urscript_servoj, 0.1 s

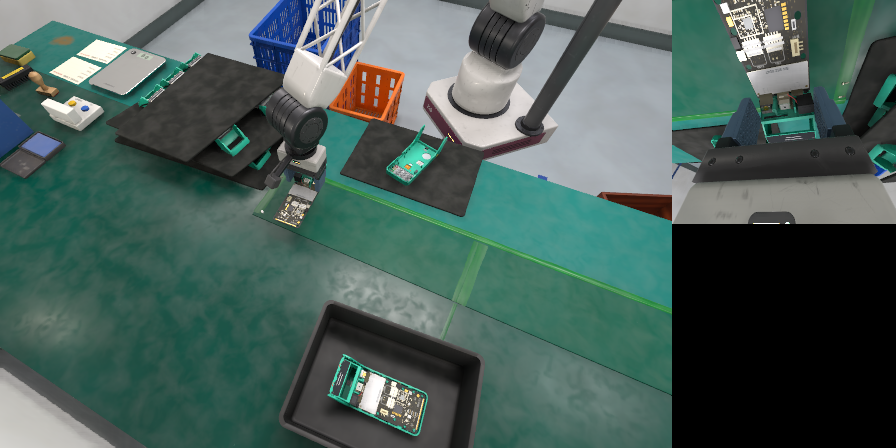R joints -20 13 25 104 0 39 -27, 718 260 93, 0 0 -100, 73 -68 0, 67. Camera 810 777 740, -16 -49 -86, -94 33 -1
servoj([-0.3577, 0.2204, 0.4325, 1.8153, -0.0059, 0.6754, -0.4630])
rq_move(74)

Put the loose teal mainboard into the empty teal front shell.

servoj([-0.3667, 0.1599, 0.4386, 1.8715, 0.0045, 0.6678, -0.4359])
rq_move(101)
